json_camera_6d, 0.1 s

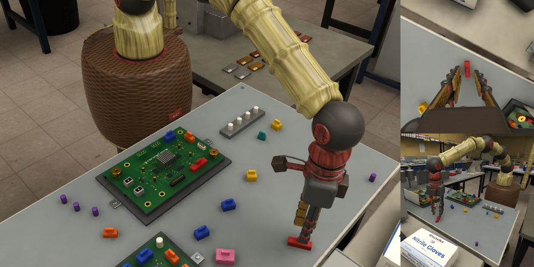R 221 199 799, -1 76 65, -28 62 -73, 31. Base. Camera 1610, 1 -76 -65
{"arm": {"position": [0.221, 0.199, 0.799], "rotation": [0.960, 0.192, -0.206, -0.281, 0.619, -0.733], "gripper": 0.031}, "base": [0.000, 0.000, 0.000]}

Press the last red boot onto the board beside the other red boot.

{"arm": {"position": [0.221, 0.205, 0.805], "rotation": [0.962, 0.187, -0.199, -0.273, 0.621, -0.734], "gripper": 0.031}, "base": [0.000, 0.000, 0.000]}
